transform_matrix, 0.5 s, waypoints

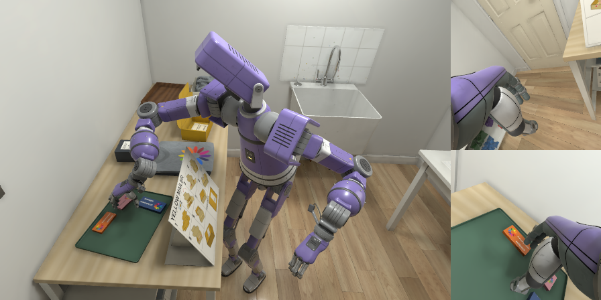R 521 -264 912, 0 0 -100, 71 -70 0, 70, tips 15 5 125, 21 89 125, 4 89 125, -13 90 122. L 251 401 923, 9 0 -100, -99 9 -9, 41, tips 15 -19 124, 21 -75 125, 4 -75 125, -12 -75 122. Base. Camera 813 557 1796, -59 -54 -60, -69 72 3
right matrix: 0.703 0.711 0.001 0.521 0.711 -0.703 0.000 -0.264 0.001 0.000 -1.000 0.912; gripper: 0.070; thumb: 0.015 0.005 0.125; index: 0.021 0.089 0.125; middle: 0.004 0.089 0.125; ring: -0.013 0.090 0.122
left matrix: -0.089 -0.992 0.086 0.251 -0.996 0.089 -0.005 0.401 -0.003 -0.086 -0.996 0.923; gripper: 0.041; thumb: 0.015 -0.019 0.124; index: 0.021 -0.075 0.125; middle: 0.004 -0.075 0.125; ring: -0.012 -0.075 0.122
base: 0.000 0.000 0.000

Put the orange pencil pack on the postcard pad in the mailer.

right matrix: 0.897 0.443 -0.001 0.602 0.443 -0.897 -0.002 -0.333 -0.002 0.001 -1.000 0.865; thumb: 0.015 0.004 0.125; index: 0.021 0.090 0.125; middle: 0.004 0.090 0.125
left matrix: -0.090 -0.992 0.084 0.251 -0.996 0.090 -0.004 0.401 -0.004 -0.084 -0.996 0.923; middle: 0.004 -0.074 0.125; ring: -0.013 -0.076 0.122
